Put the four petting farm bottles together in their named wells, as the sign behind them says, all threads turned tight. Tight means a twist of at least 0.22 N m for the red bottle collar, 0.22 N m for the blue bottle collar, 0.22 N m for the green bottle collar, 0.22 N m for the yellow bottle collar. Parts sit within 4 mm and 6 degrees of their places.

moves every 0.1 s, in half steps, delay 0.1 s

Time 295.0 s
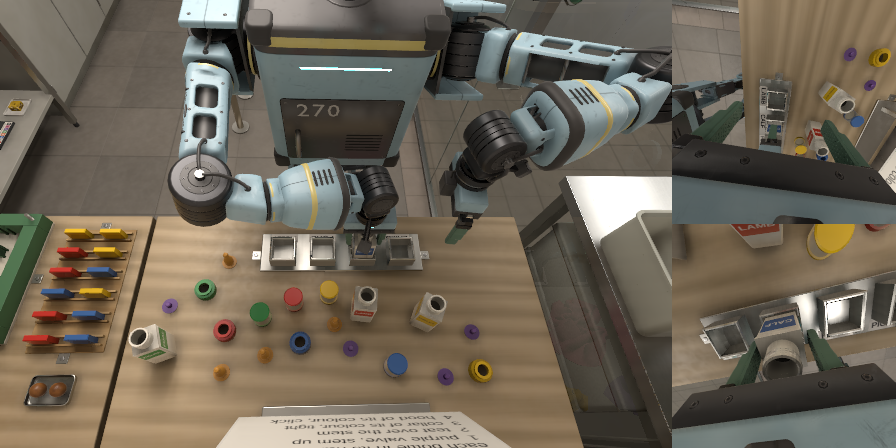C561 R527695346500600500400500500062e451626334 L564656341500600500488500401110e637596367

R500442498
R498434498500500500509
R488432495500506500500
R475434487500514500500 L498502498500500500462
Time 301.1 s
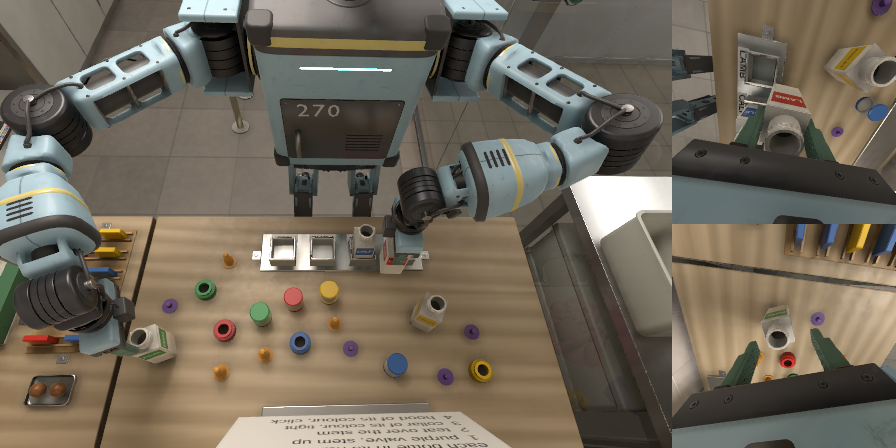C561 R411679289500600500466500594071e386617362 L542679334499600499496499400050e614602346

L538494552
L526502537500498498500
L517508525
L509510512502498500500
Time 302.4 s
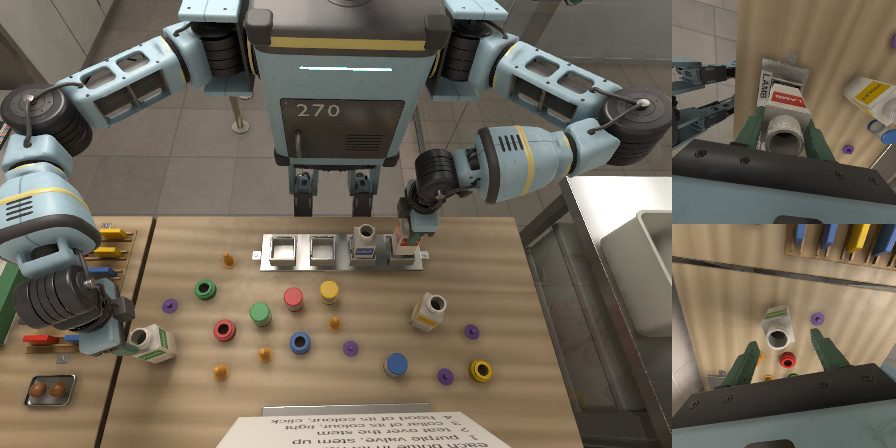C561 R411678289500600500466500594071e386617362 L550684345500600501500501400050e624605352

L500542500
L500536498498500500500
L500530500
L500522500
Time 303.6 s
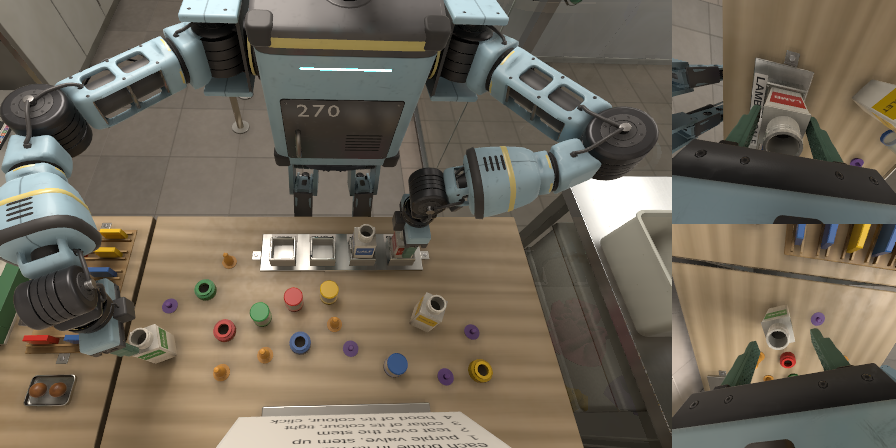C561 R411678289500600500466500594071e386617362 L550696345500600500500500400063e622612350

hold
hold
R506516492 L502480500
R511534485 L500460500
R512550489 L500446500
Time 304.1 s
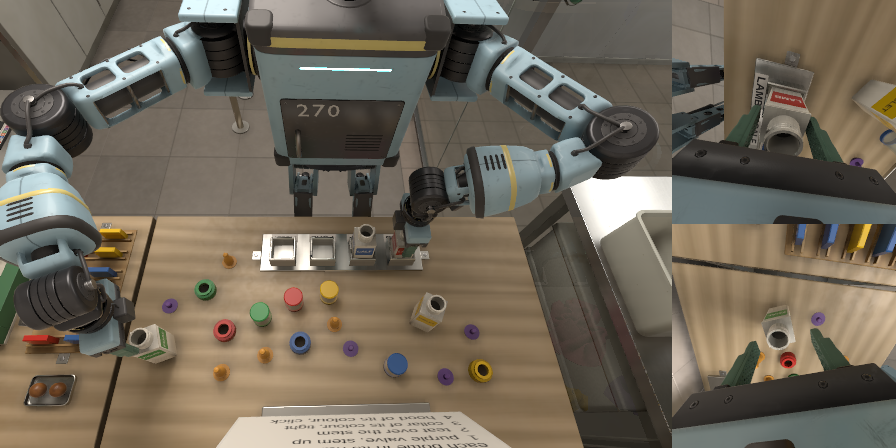C561 R412680288500600500466500594071e386618361 L550694345500600500500500400063e622611350

R506558496 L500438500500502500509e507460512
R500554498 L502436492500506500500e507458514
R498548500 L503440480502512500500
R500536500 L510452457502516500500
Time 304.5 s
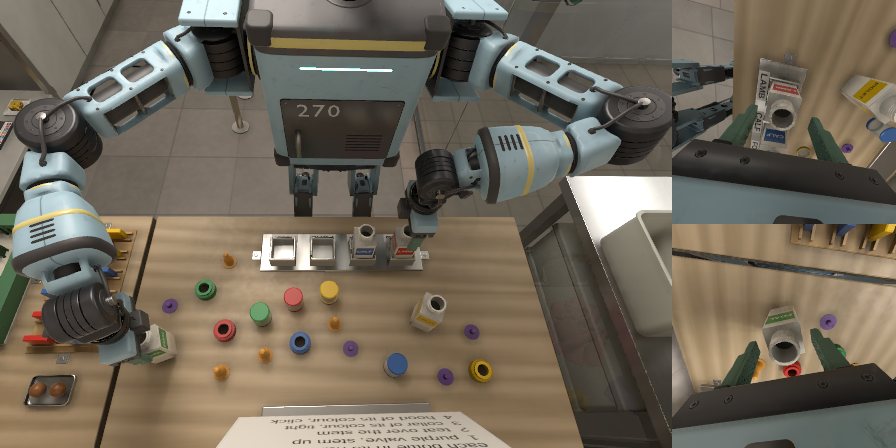C561 R413691287500600500466500594071e389623359 L551681344500600500498500400072e624603353

R500524500500500500473 L515466435500520500500
L520484417500524500500
R500502500 L522498407500526500500e494506494
L524508403500528500500e487508489
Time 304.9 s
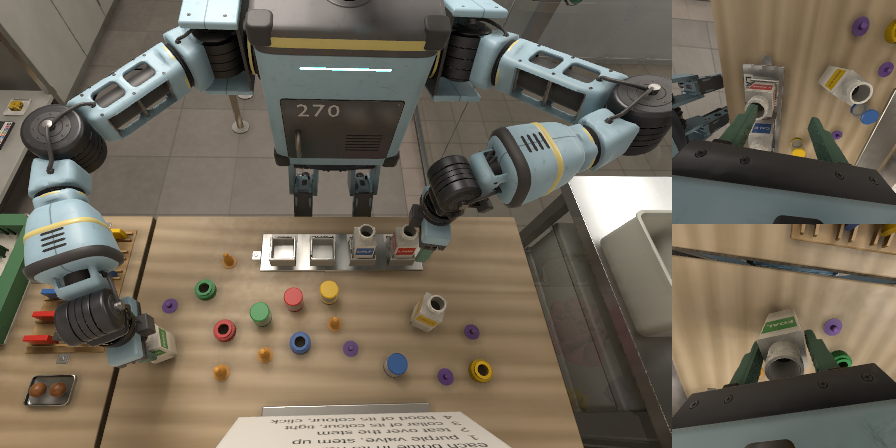C561 R413697287500600500466500594050e389625359 L554673331500600500483500401072e626601354

L522512407500528500500
R500502500500500500494 L520514417500524498500
L517512431498518498500
L512514451498514500500
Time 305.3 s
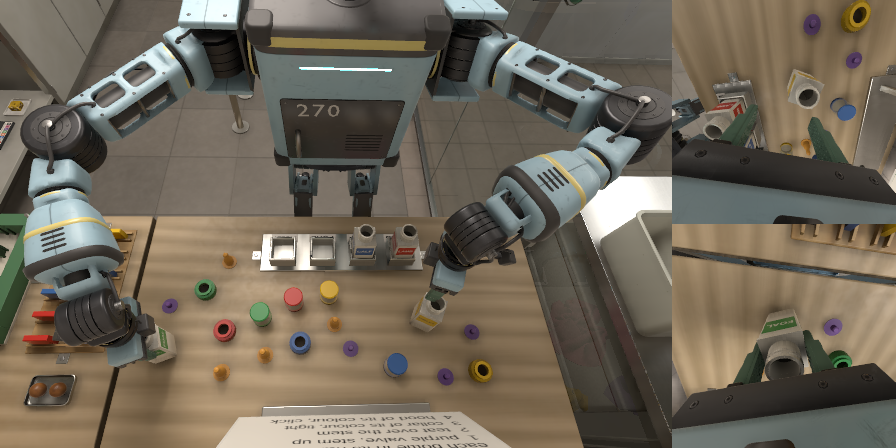C561 R413697287500600500466500594050e389625359 L559675311500600501464501407072e622603351

L507516470498510500500
L503514484
L500508494
hold
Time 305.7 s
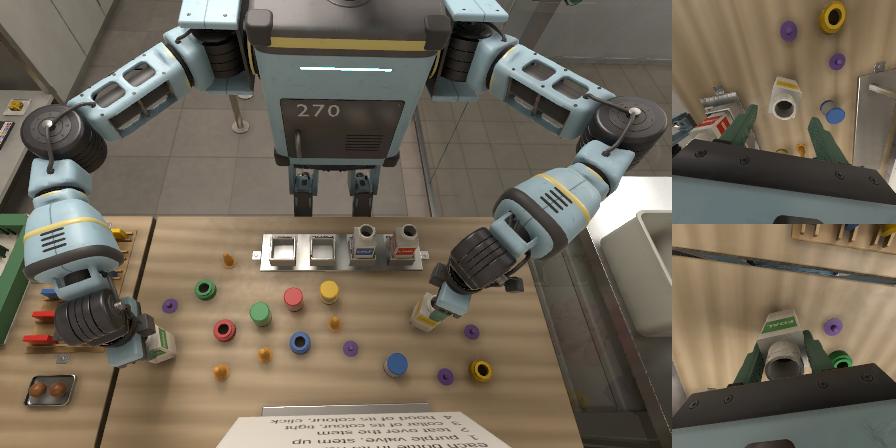C561 R413697287500600500466500594049e389625359 L560678303500600500457500410072e620606349

hold
hold
R502480500500502500500
R506458504
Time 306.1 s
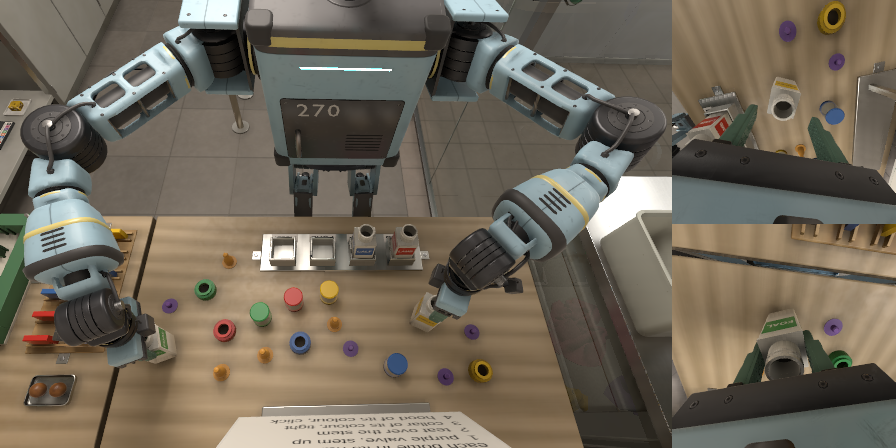C561 R413697287500600500466499594049e389625359 L560679303500600500457500410072e620606349

R514440509500504500500
R527434519500506500500
R545440528500508500500
R562450539500508500500
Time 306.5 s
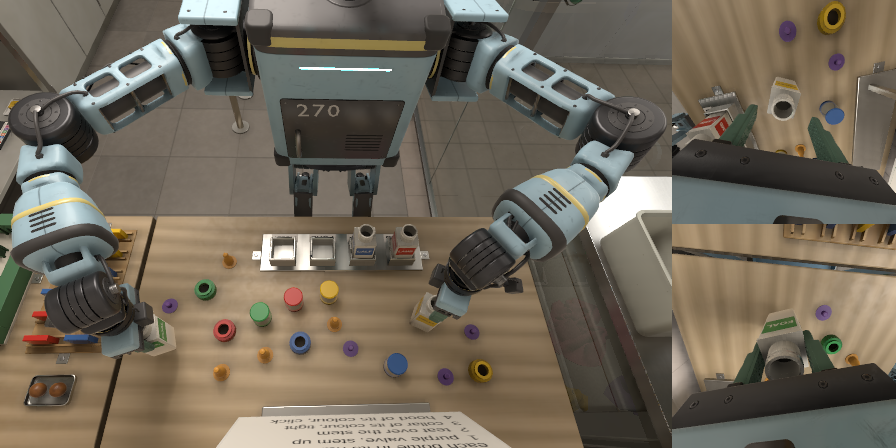C561 R418683290500600500470500595049e387620360 L560678303500600500457500410072e620606349

R574464549500508500500e494478506
R583476554500510498500e500482502
R589488556500510498500e506492496
R591496556500508500500e509496488
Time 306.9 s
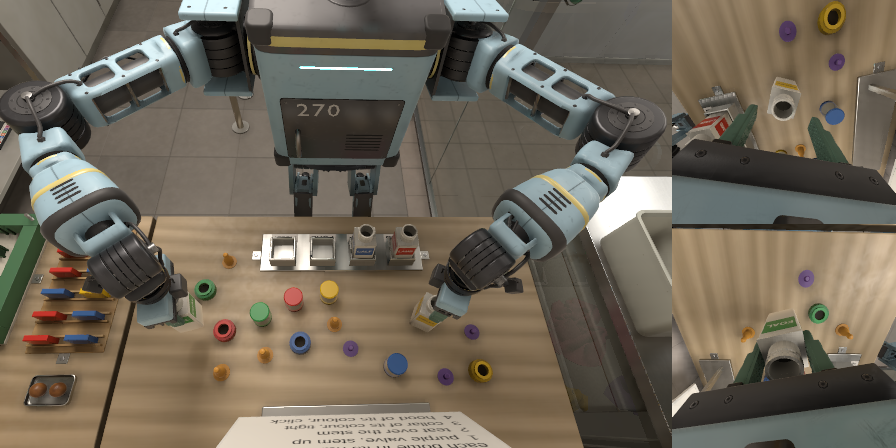C561 R434676301500600499476501597049e386616362 L560678303500600500457500410072e620606349

R589504558502508500500e515498481
R589502556502510498500 L502500500
R591498556500510498500
R589504558500510500500
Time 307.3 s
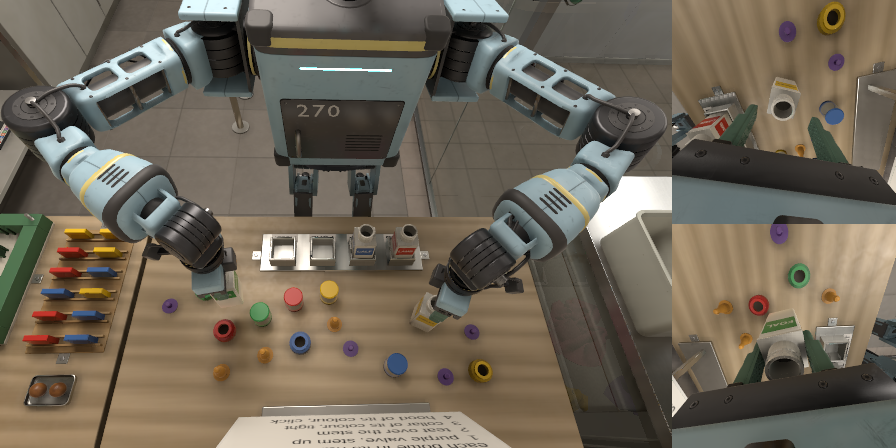C561 R454676314500600500483500599049e389615358 L560678303500600500457500410072e620606349

R591502558500510500500
R589500556500510498500
R589500558500508498500e554496461
R591502558500508500500e564494457
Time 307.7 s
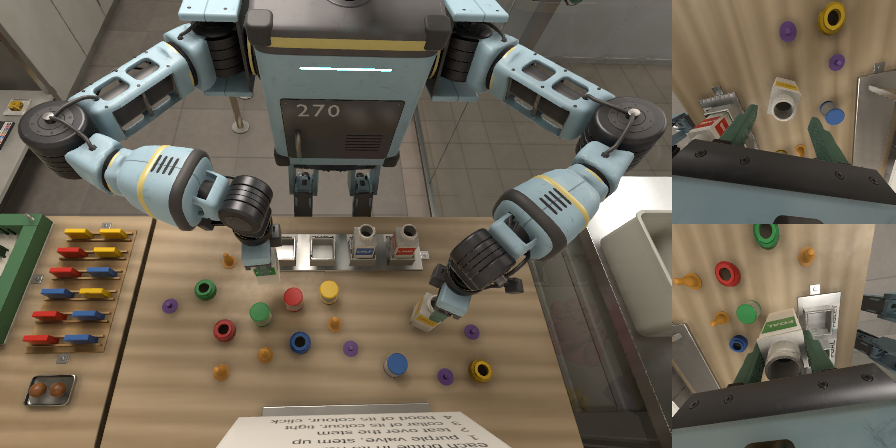C561 R473677327500600500490500600049e398616351 L560678303500600500457500410072e620606349

R589502556500510500500e570498457
R585502554502510498500e572502461
R576500551500508498500e571502469
R564502541500506500500e563502475
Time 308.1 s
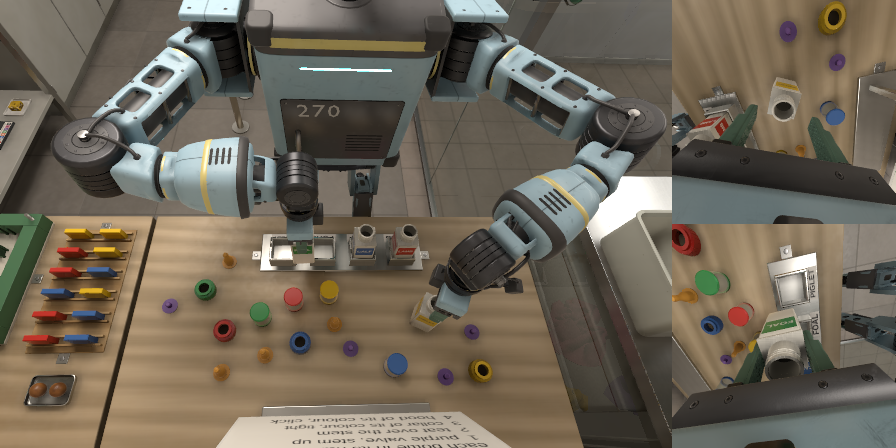C561 R492678340500600500497500600049e413615342 L561679303500600500457500410072e620606349

R547508530500504500500e549504484
R531516521502504500500e532510489
R514510509500502498500
R502508502
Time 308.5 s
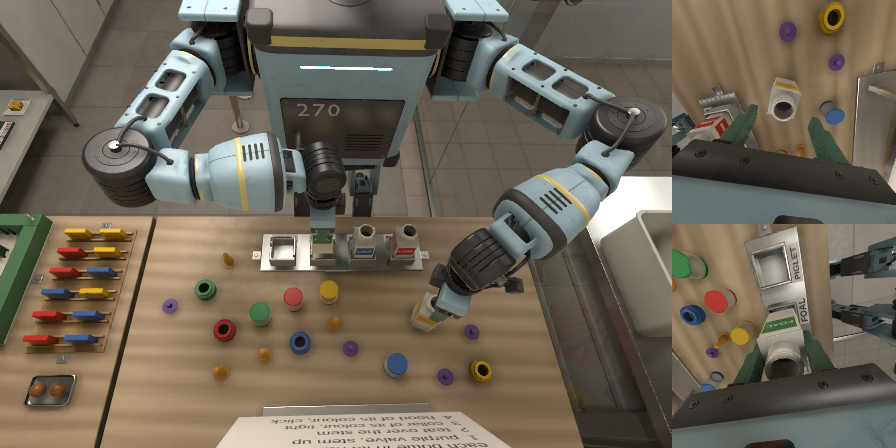C561 R502680346500600500500500600049e424616338 L561678303500600500457500410072e620606349

R500502500
hold
hold
hold
R498516500
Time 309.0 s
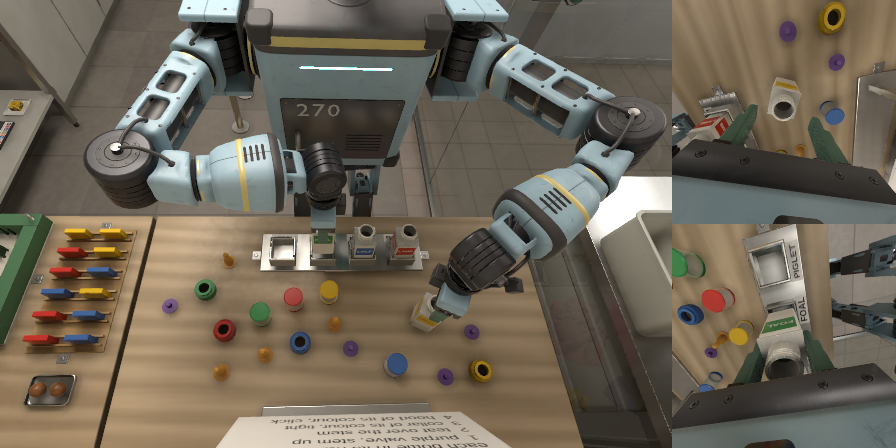C561 R502680346500600500500500600049e425617337 L560678303500600500457500410072e620606349

R498534502
R498542502
R500540500
R500540500
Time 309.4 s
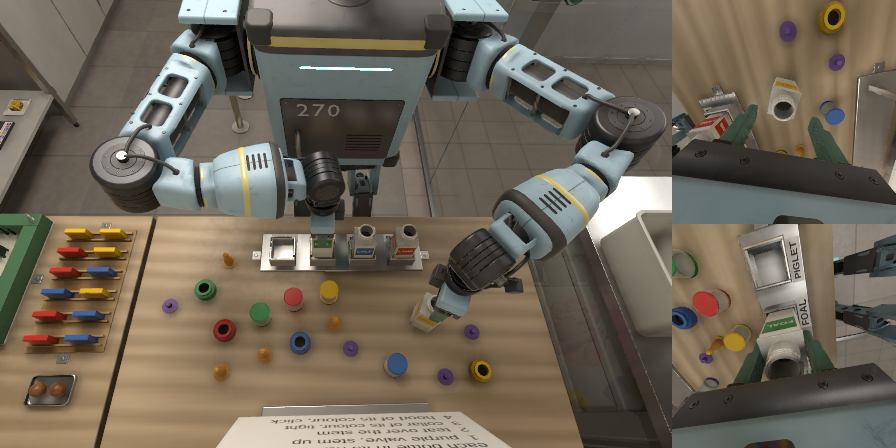C561 R501687346500600500500500600050e425620337 L560679303500600500457500410072e620606349

R500538500
R500530500
R498522500
hold
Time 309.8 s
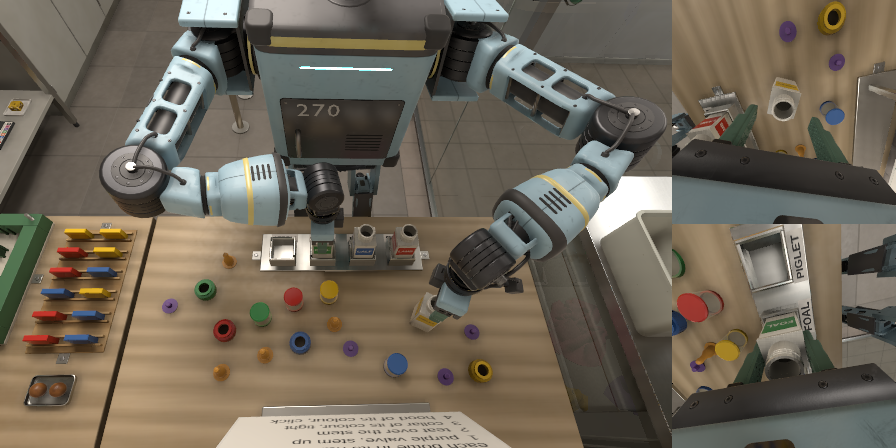C561 R501695346500600500500500600049e425625338 L560678303500600500457500410072e620606349

hold
hold
R500504502500500500513
hold
R500502500
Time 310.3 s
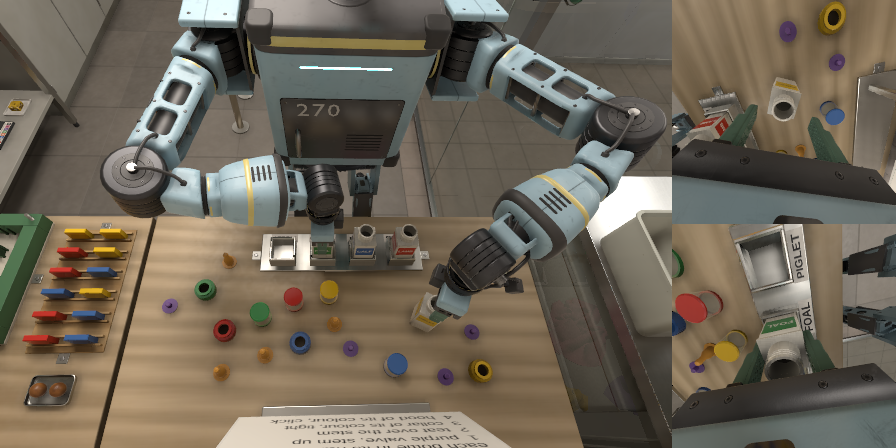C561 R501695346500600500500500600057e425626338 L560679303500600500457500410072e620606349

hold
hold
hold
R500482500 L500518500
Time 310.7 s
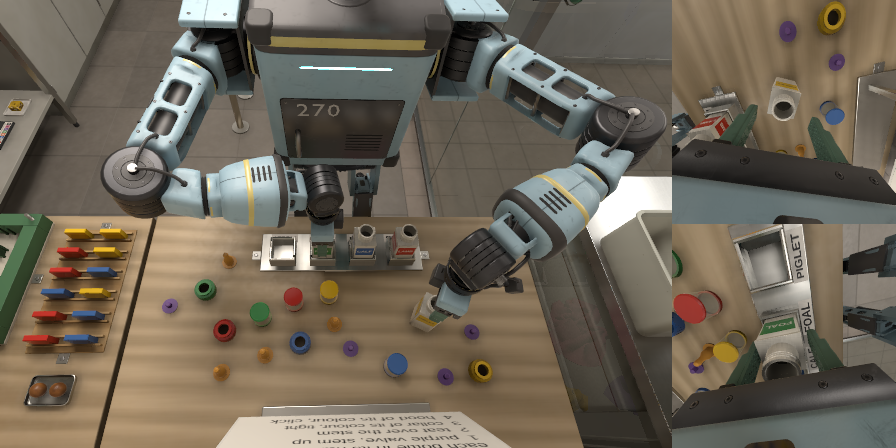C561 R501695346500600500500500600062e425626338 L560678303500600500457500410072e620606349

R500460500 L500538502500502500500
R500444500 L502554502e496520494
R500436498 L502558500e494520492
R498430492 L500552500
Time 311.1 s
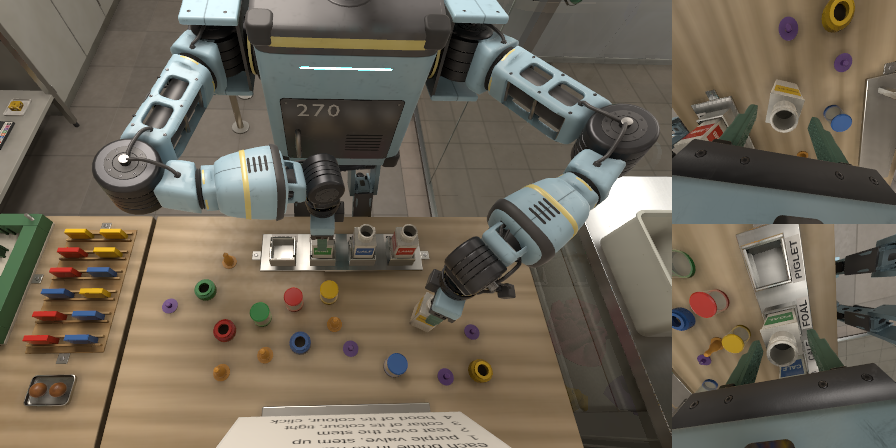C561 R501686346500600500500500600062e425622338 L561687303500600500456500410072e620609348

R497430484502500500467e494454502 L500544500
R495440468 L500530500
R492458450 L500520500500500500473
R487478431 L500510498
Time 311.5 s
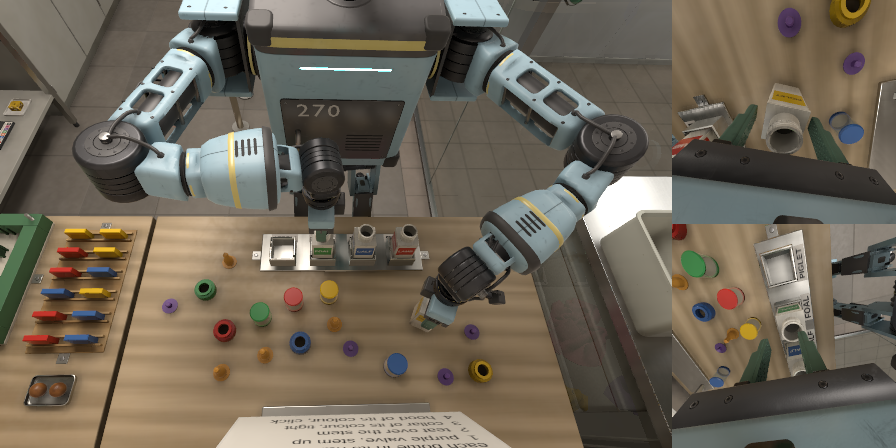C561 R501672341501600500500500600032e423613338 L561696303500600500456500410072e618614347

R484496415
R484512409
R484524405
R481530403498500502500
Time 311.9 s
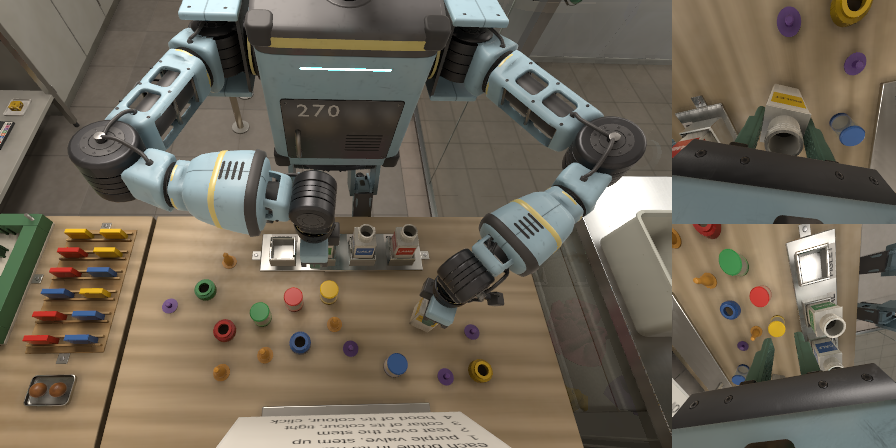C561 R498672322501600501500499600029e421613339 L561697303500600500456500410050e618614347

R482534405 L500496500500500500494
R484536407 L498480502500502500500
R484536409 L496462502500506500500
R486534413 L486442507500512500500
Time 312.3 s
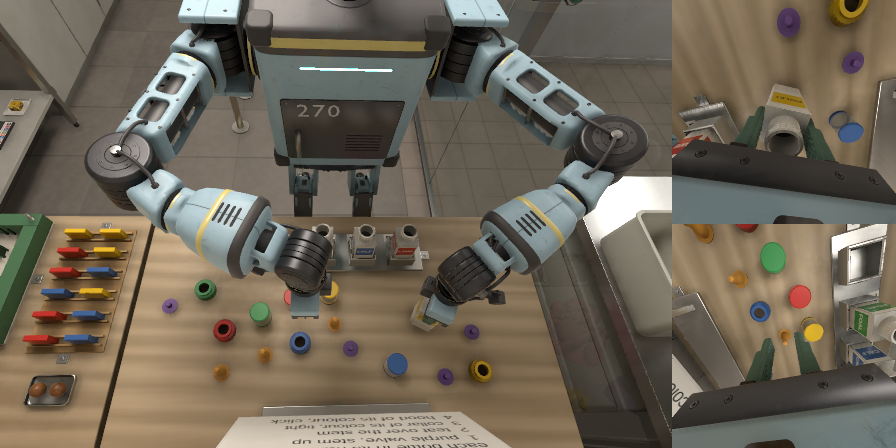C561 R494679301500600501500499600029e425618337 L560694303500600500455500411050e618614347

R486532419500500500500 L475426513500520500500e496460502
R489526432 L459422522500524500500e486456499
R492522448 L443426529500526500500e476462493
R494514464 L429436533502526500500e465466488
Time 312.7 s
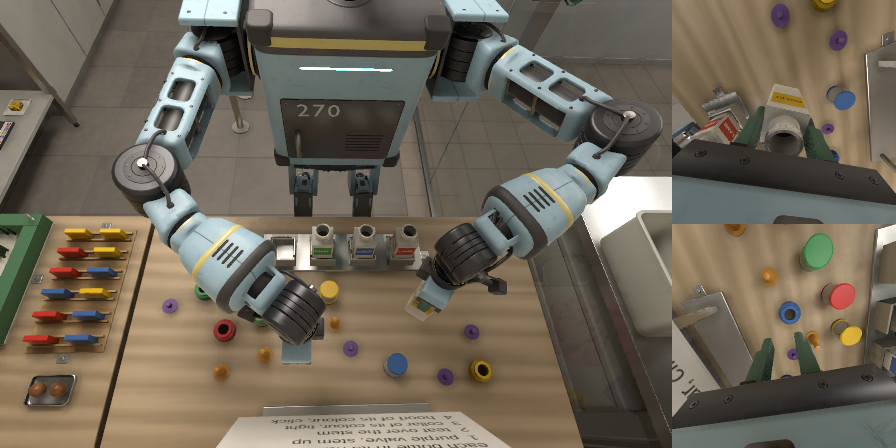C561 R491685284500600501500499600029e433622336 L554678307500600500442500419050e618606348

R497510478 L422446540502526500500e455470482
R500506490 L418456540500526500500e451474482
L416462542500526500500e445476481
L412464544500526500500e439478481
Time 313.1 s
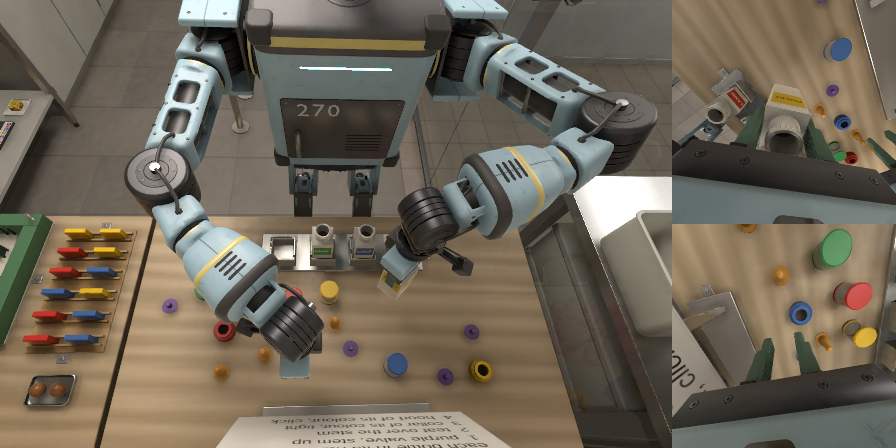C561 R491687280500600500500500600029e437624335 L536667315500600500427500432050e608599344

R500500500 L412468544500526500500e435482483
L412466542500528500500e429480487
L412470542500528500500e425482487
L410476544502526502500e423486490
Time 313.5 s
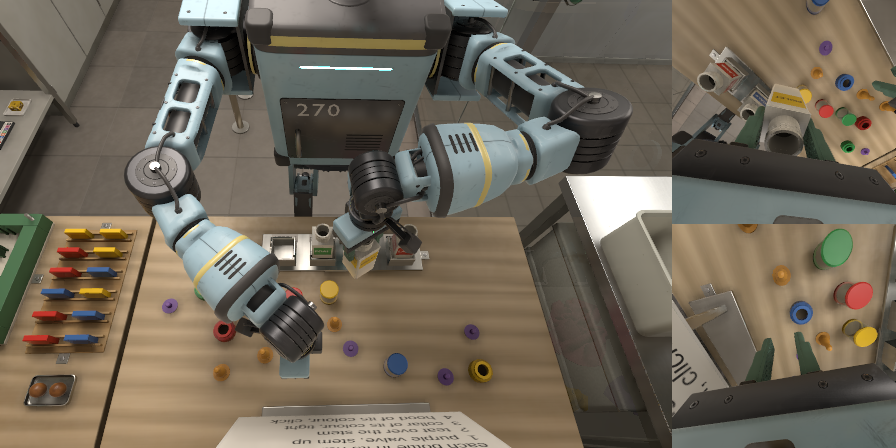C561 R491687280500600500500500600029e437623335 L516659325501600500414500449050e594594340

L410482544502526502500e420490492
L408486544500526500500e416492498
L408498546500526500500e412502500
L410512544500526500500e414510502
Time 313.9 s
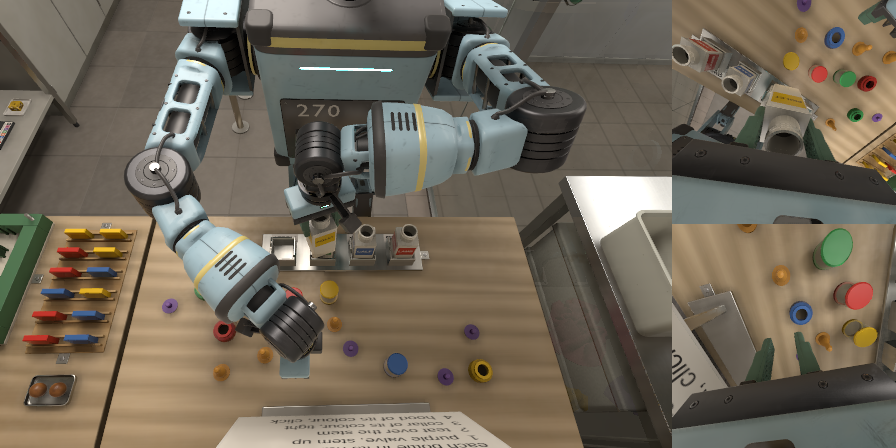C561 R491687280500600500500500600029e437624335 L496656335501600500406501467050e575592339

L416532542500526500500e416520502
L431552533500526502500e430530501
L447564524498524502500
L467570516500522502500
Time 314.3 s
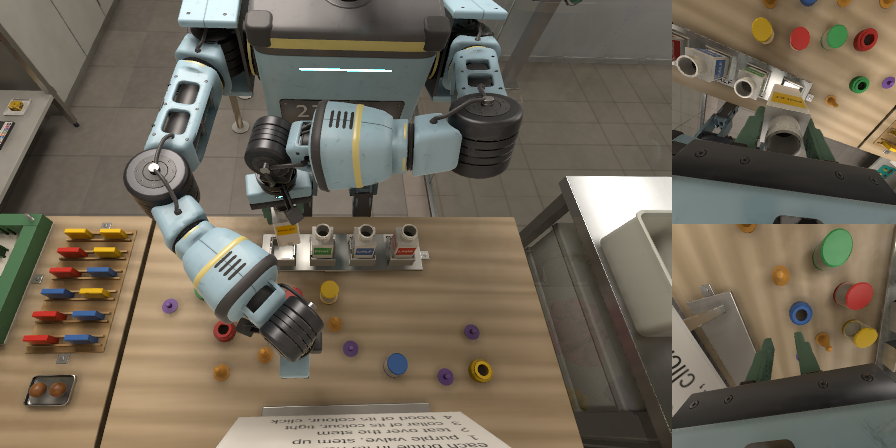C561 R491687280500600500500500600029e436624335 L479664343500600501401500487050e557596339

L482568509500520500500
L492556504500514500500
L496540502500508500500
L500524500
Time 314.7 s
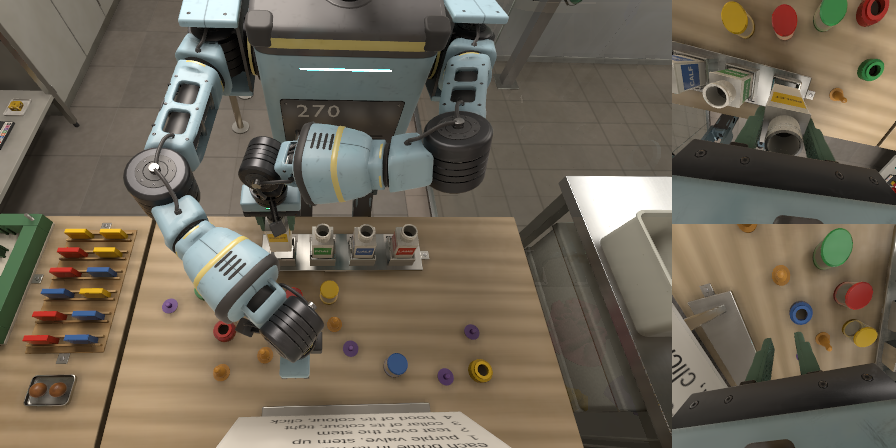C561 R491687280500600500500500600029e436624335 L475678346500600501400500499050e551605339

hold
L502502500
hold
hold
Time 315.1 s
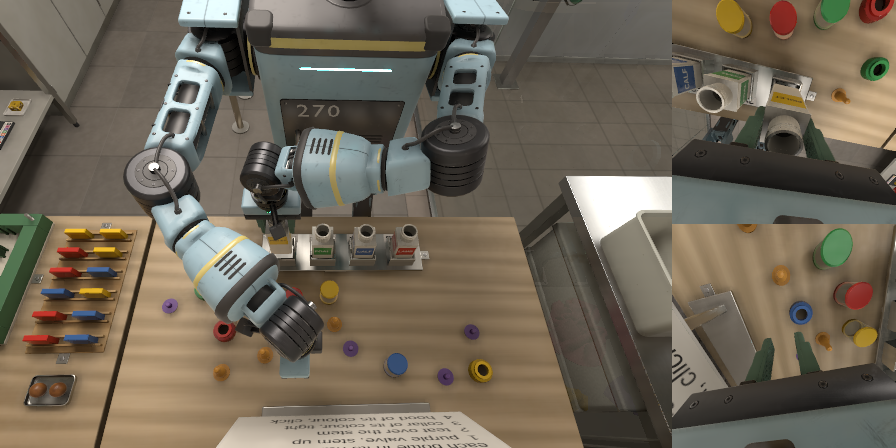C561 R491687280500600500500500600029e436624335 L475680345500600500400500500050e550607339

hold
L498516500e496502502
L498532500
L498540502
L500540500
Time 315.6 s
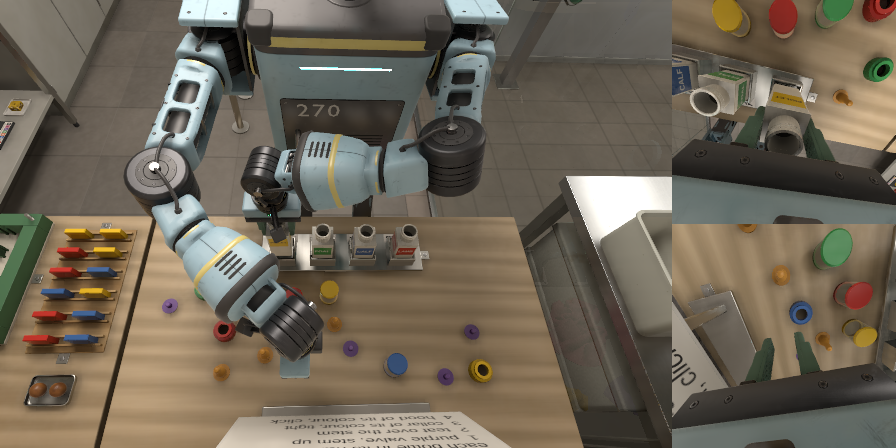C561 R491687280500600500500500600029e437623335 L475683345500600501400500500050e550608339

L500538500
L500536500
L500530500
L500520500
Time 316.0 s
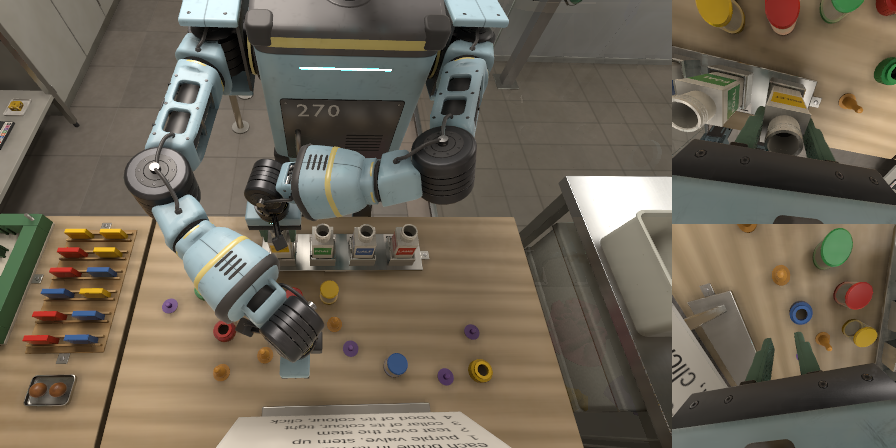C561 R491687280500600500500500600029e437623335 L475692346501600501400501500050e549614339

L500510500
L500504500
hold
L500504500500500500500
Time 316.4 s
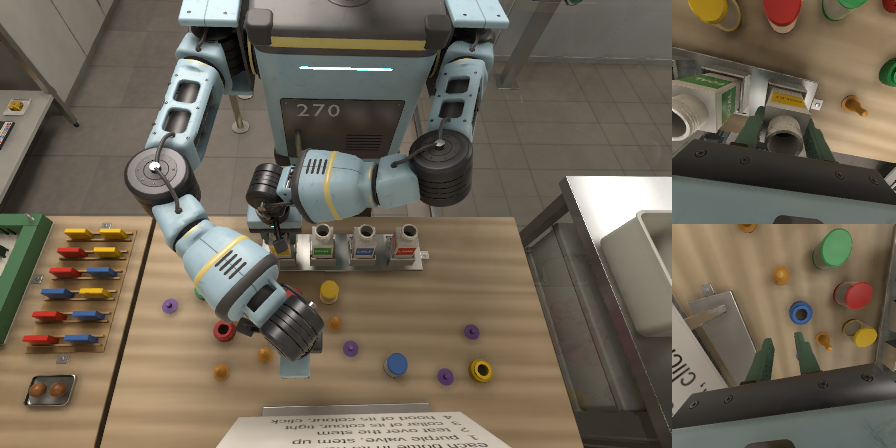C561 R491687280500600500500500600029e437623335 L475695346500600500400500500050e548615339

hold
L502504500500500500514
hold
hold
hold
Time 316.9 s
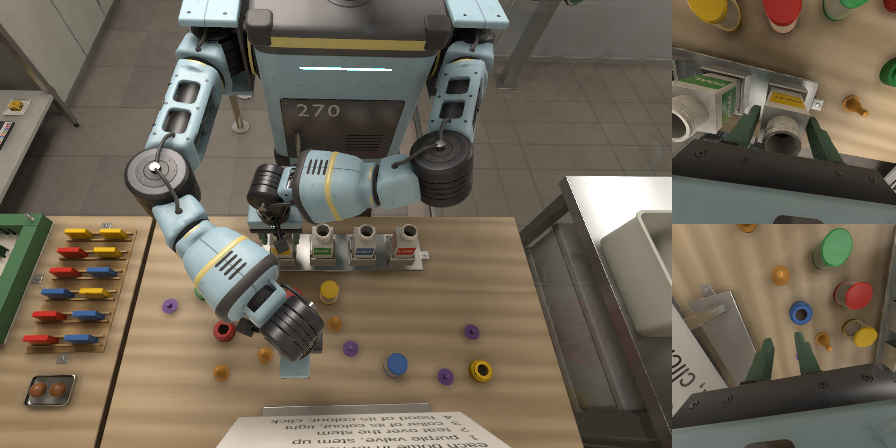C561 R491687280500600500500500600029e437624335 L475695346500600500400500500064e549615339

hold
hold
hold
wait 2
L498480500
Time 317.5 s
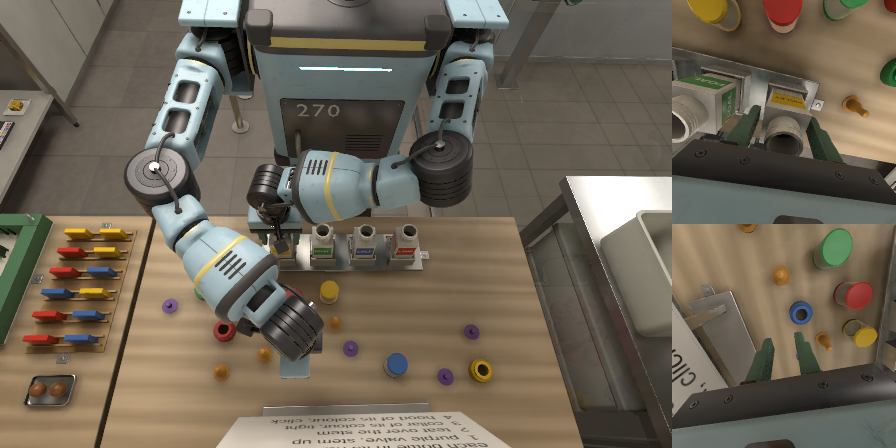C561 R491687280500600500500500600029e437623335 L475695346500600500400500500064e548615339

L498458500e504470502
L500442500e506460502
L502432500e510460502
L508428494500498500500e518460499
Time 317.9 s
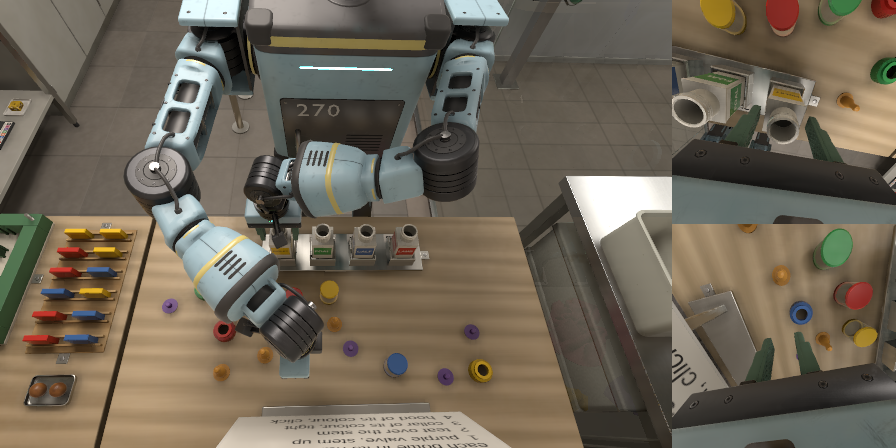C561 R491687280500600500500500600029e437623335 L475687346500600500400500500064e549610339

L517428485500494500467
L533444474500494500500
L546462464500494500500
L562482451502494500500
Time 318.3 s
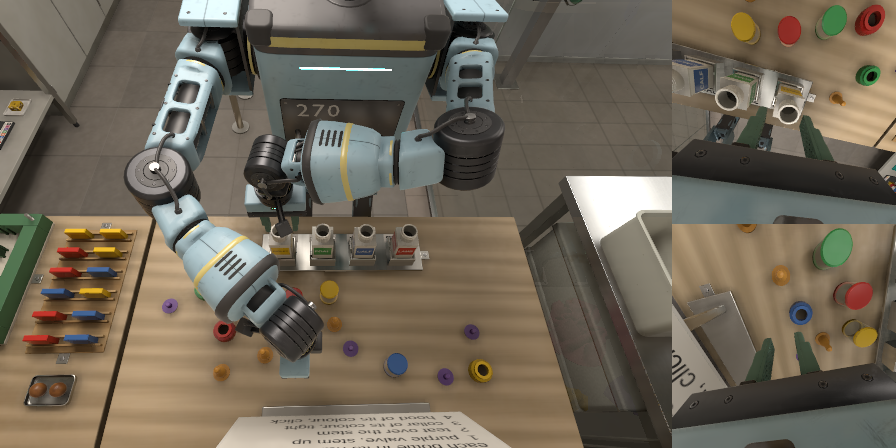C561 R491687280500600500500500600029e437623335 L479672342500600500400500497040e555602338

L573498441502492500500e570498491
L577516438500492500500e572504493
L579524436500492500500e570512495
L579532438500492500500e566518495
